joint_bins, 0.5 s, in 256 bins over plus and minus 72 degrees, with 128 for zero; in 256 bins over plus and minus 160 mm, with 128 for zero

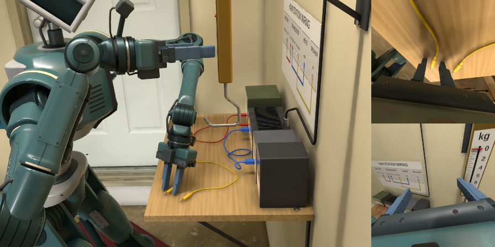R joints 29 70 23 135 -104 63 17, 417 -293 467, 93 37 -7, 37 -91 17, 110. L joints 92 13 -115 108 -81 47 142, 305 -58 15, -21 -32 -92, 81 -58 1, 30. Torso joints 411. Base. Camera 468 -1054 655, -10 91 -40, 99 8 -6

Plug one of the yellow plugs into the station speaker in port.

128 128 128 128 128 128 128 255 128 128 128 128 128 128 129 0 128 128 128 128
